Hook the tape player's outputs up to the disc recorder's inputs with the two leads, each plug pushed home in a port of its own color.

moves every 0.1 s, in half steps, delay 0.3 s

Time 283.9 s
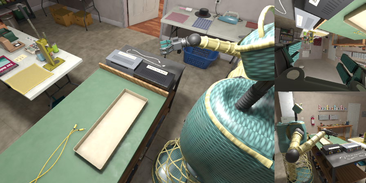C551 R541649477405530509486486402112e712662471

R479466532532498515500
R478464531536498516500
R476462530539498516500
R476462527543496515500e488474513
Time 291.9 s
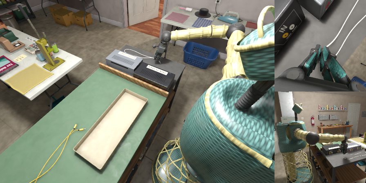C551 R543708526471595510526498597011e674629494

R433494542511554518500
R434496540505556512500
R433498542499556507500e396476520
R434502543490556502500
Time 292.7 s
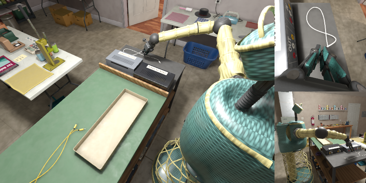C551 R515707545474588541588504547011e639620501

R451510528457534509500e434534505
R452512527455530514500e444540503
R452510527457530518500e446544503
R450510525457530521500e450550501
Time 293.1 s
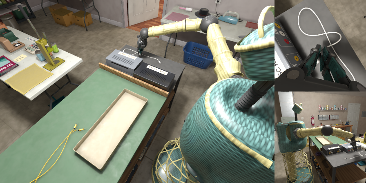C551 R503709552482596520598516514011e621623502

R451510528459528525500e456560501
R451510531460526529500
R452510529463526532500
R455508526469522531500
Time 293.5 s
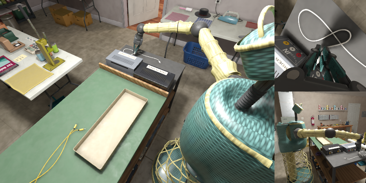C551 R492711558470595492595528484011e608634502

R464506519479516527500
R475504513487512518500
R489500506495506509500
hold
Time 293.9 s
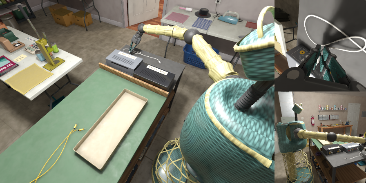C551 R481713565447581475582540459011e601647501

hold
R498498496
hold
R497500497503500500500
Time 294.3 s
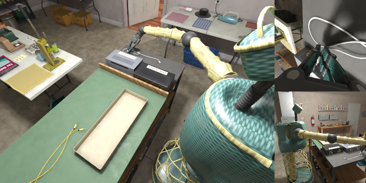C551 R479714566441577474578544455011e600649501

R496500496507504498500
R493500493512508492500
R490500491521510486500e514470502
R485500489527514484500e511458502
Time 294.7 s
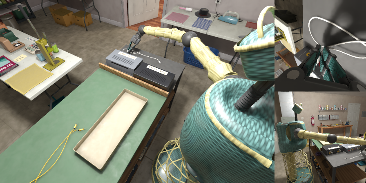C551 R479714566442577475578544455011e601648501

R485500489530516484500
R488500489530516484500
R487502488529516483500
R484502488528514484500
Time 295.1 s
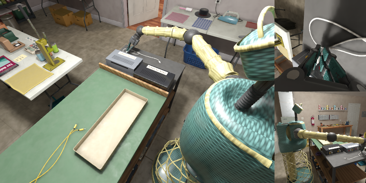C551 R476715564448585494578544455011e603639501

R484500485522512488500
R486498482514508491500e478474491
R488498481e488488495
R488500481e491496498
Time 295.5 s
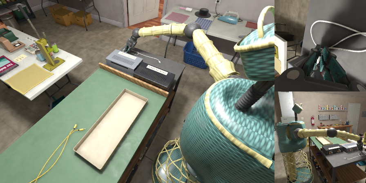C551 R473715562458589518578545456011e598627499

R489500482e494496497
R492498488
R494498492
R495498493
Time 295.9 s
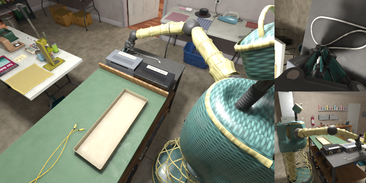C551 R471715558462590522578544455011e596625498

hold
hold
R492498490
R491500484
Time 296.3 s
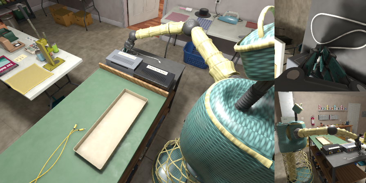C551 R470715557462590522578544455011e595624498

R488502481
R486504479
R489504482
hold
hold
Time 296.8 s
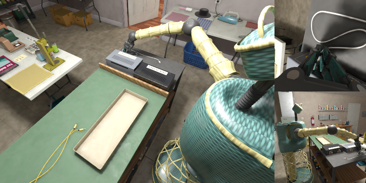C551 R469715556462590523578544455011e595623498

R492500491
R496498496
R496498499
R497498497
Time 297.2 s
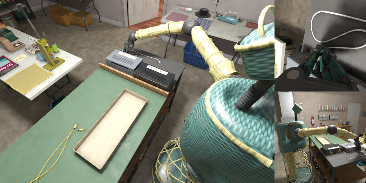C551 R469715556462589523577545455011e595623498

R497498497
R499498499
R499498499500500500512
hold
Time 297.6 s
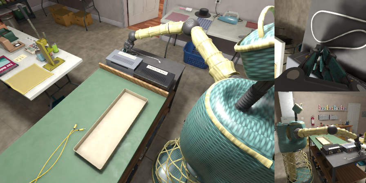C551 R469715556462590522578544455011e595624498

hold
hold
R501496499
R507486498
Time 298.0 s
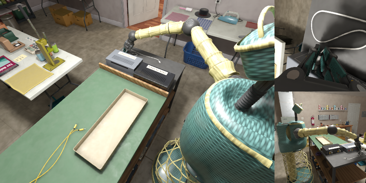C551 R469715556462590522578544455023e595623498

R513474501499500501512
R520470507493496505500
R526476516485492508500e543526515
R522490523479488511500e539550516
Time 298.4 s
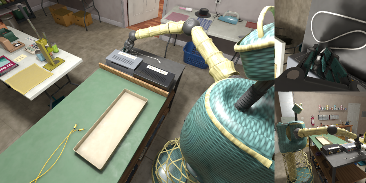C551 R470714556462590522578544455023e597622498

R517502526474486514500
R514506526473484516500
R516502527473484516500
R518502527474486514500
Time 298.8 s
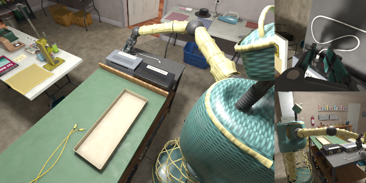C551 R475710560455589508578544455035e604631501

R517504523478488512500
R511502515485492511500
R506500508490494508500
R503498503495498503500
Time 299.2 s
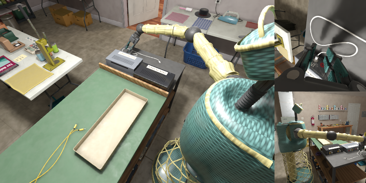C551 R479711566446583485578543455035e602642501

hold
R497498497500500500500
hold
R500498497503500500500
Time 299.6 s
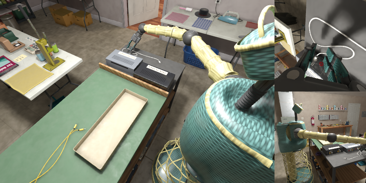C551 R480711568443579477578543455035e601646501

R511496494508500497500
R528494490516500491500
R550490480532500486500e581448511
R568486472543498482500e604430507
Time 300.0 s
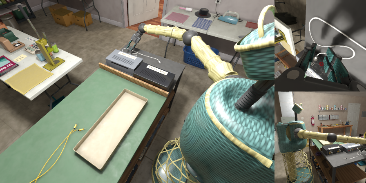C551 R480711568443579478578544456035e603644502

R583484467549498482500e612426501
R592486464551496482500e606432496
R596490460544488483500e606450490
R598492457534482483500e603470487
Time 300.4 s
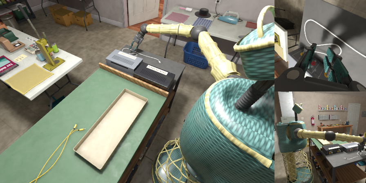C551 R493709563452588501583545468035e624630503

R603498458520476481500e597494488
R601502459506470478500
R597506458489464474500
R586510459474460469500
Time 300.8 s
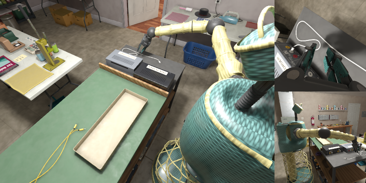C551 R514707554461589524590542490035e647623500

R577512462467462465500e506506500
R573512466466466464500e489504503
R572512468466470464500e476500505
R565510470467474465500
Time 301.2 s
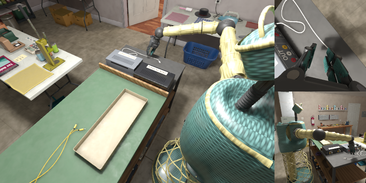C551 R534709545475597507596524513035e657625499

R548506476474480472500
R530502484483486480500
hold
R501498496
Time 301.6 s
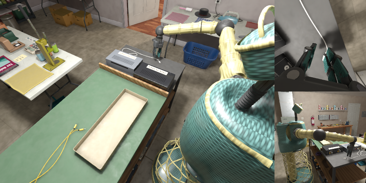C551 R550712539501598482595505530035e654625500

hold
hold
R500502497504498501500
R501506496510496504500
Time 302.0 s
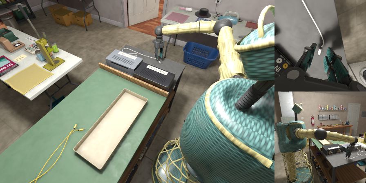C551 R552713538508597477594501534035e652624500

R504512493519494506500
R504516490525494509500
R504522490525494511500
R502528491520494510500
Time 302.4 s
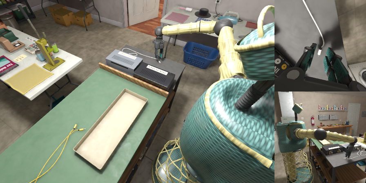C551 R553714537506598483593500535035e655625499

R503532494512496505500
R500528497
R499516499501500501500e501512501
R501504499
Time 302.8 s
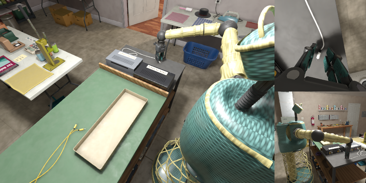C551 R554720535500600499592500540035e662627498

hold
R499498499500500500465
R499498499
R499498499
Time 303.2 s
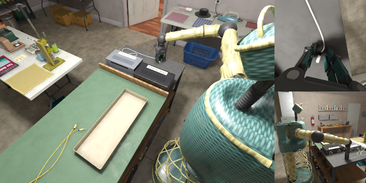C551 R554723535499600500592501540035e662628498

hold
hold
hold
hold
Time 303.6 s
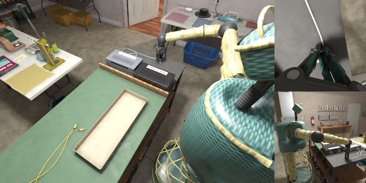C551 R554723535499600500592501540011e662628498

hold
R499484499
R498466496500502500500
R504444487500508503500
R511436475500518506500
R522452458499534510500
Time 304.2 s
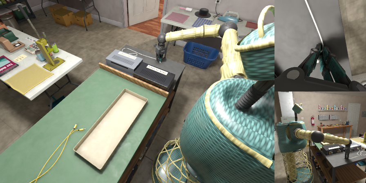C551 R553721535499600500592501540010e663627498

R529478440498546511500
R533494430492552509500
R533498427483552507500
R532504432473546503500
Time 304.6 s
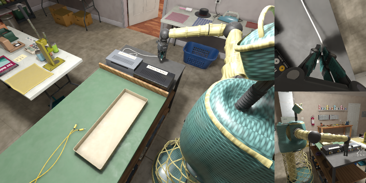C551 R557710528493600501597506521010e676630494

R529508438466542502500
R528510445459538501500
R526510450455534502500
R520508456456530504500
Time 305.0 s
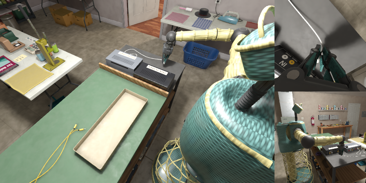C551 R564710513488599490598511483010e688638489

R516508461461526505500
R513506471471520506500
R507504480482514505500
R501502490490506502500
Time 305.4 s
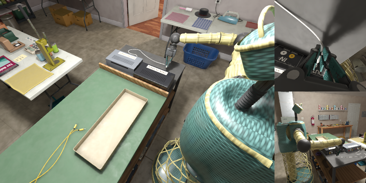C551 R569712503480591464590503457010e695644485

R500500497
R499498499500500500500
hold
R500498497
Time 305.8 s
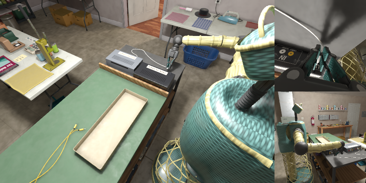C551 R571713499474585455586500449010e697647484

R499500499
hold
R499500499
hold
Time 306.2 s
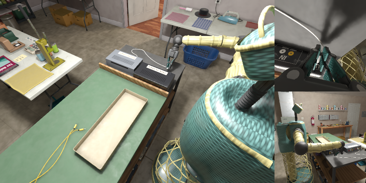C551 R571713499473585455586500449010e698647483

hold
R498500496505500497500
R495502493511500494500
R491504489519500490500
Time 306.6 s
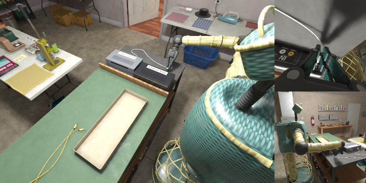C551 R570713499473585455586500449010e697647484

R489504485526500486500
R488504484530500481500
R489506482533500481500
R488506481533500481500
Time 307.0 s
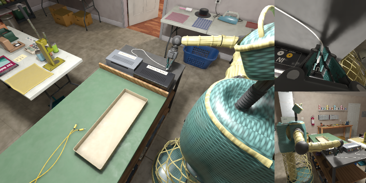C551 R569714497480592467586501449010e695645485

R489504482532502483500
R488504484526502486500e466476517
R488504481519500488500e463478518
R486502479510500492500e468480514
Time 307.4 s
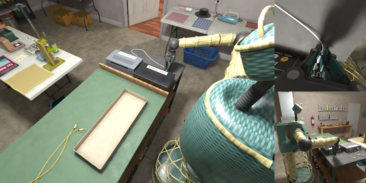C551 R567716494493599491586501448010e688639489

R486498479e482488508
R490498481
R492498485
hold
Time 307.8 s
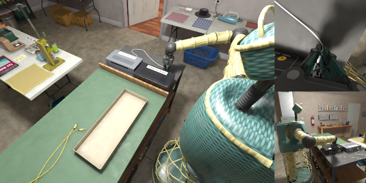C551 R564716490499600500585501448010e682635492

R496500496
R499500499
hold
R499500499
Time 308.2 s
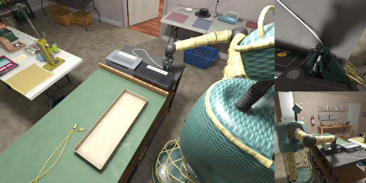C551 R563716488499600500586501449010e681634492

R495500493
R491500486
R488502484
R489504485
R492506488
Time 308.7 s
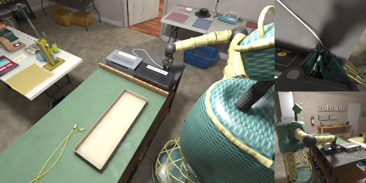C551 R562716487499600500586501448010e680634492

hold
R492504488
hold
R492504490
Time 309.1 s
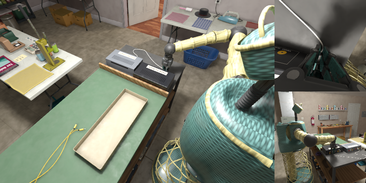C551 R562716486499600500585501448010e679633493

R494502495
R499500499
R500498500
hold
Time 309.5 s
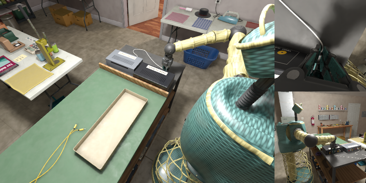C551 R562716486499600500586501448010e678632493

hold
R501500501499500501512
hold
R502500504
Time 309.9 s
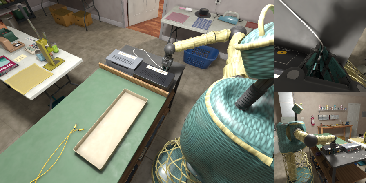C551 R562716486500600501586500448010e679633493

hold
R499496499
R500484500
R505474507499500501512
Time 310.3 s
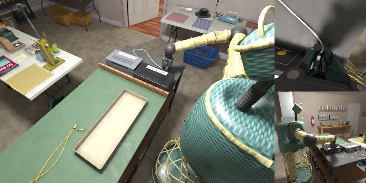C551 R562716486499600500586501448023e680633492

R511470515493500505500
R515472522485500508500
R514482526477500514500
R516496527473500516500
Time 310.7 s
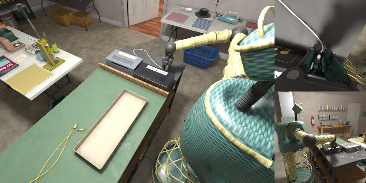C551 R563712488498600499586501448031e683635491

R518504527471500517500
R518504527471500517500
R520502526473500516500
R517500523477500514500
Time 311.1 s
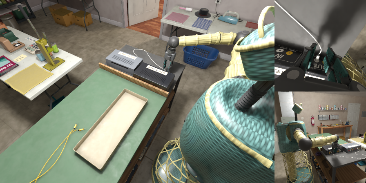C551 R566710493488597481586501448035e693642486

R512500516482500511500
R508500510489500506500
R502500504495500503500
hold
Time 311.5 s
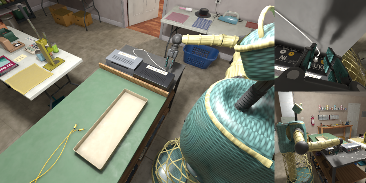C551 R570710499477590462586501448035e698647483

hold
R500498497
R499498499
hold
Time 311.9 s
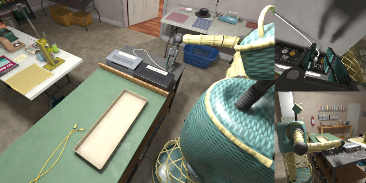C551 R571710500475588459586500449035e698647483

R497492497501496499500
R494476492505492497500
R484452485512484495500
R476430479517474493500
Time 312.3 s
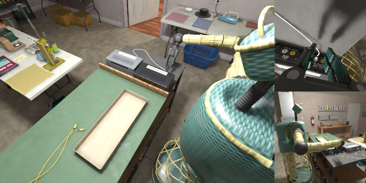C551 R571710500475588459586500449035e697647483

R467412473522468493500
R464402468527464494500
R458404463527462497500
R451408459528460499500
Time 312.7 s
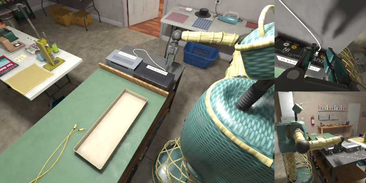C551 R568698498484592465593502462035e691639487

R445416456527460500500e444438517
R439426451527462503500e441440514
R435440447527462506500e438438512
R429448444527460508500e433434509
